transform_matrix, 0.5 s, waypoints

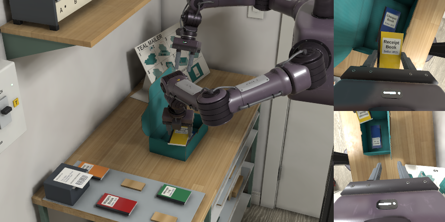R 587 -203 231, 5 43 -90, 99 -13 0, 45. L 508 95 112, 3 -34 -94, -99 -11 1, 67. Base. Camera 47 1624 1199, 27 -81 -53, -95 -31 -1
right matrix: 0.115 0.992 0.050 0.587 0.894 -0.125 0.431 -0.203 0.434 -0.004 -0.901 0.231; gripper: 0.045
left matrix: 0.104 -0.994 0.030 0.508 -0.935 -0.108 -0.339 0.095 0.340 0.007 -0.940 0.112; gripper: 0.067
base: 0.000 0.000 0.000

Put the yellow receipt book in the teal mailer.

right matrix: 0.114 0.992 0.050 0.587 0.894 -0.125 0.431 -0.204 0.434 -0.005 -0.901 0.231
left matrix: -0.118 -0.992 -0.047 0.532 -0.933 0.127 -0.335 -0.001 0.339 0.004 -0.941 0.078; gripper: 0.058
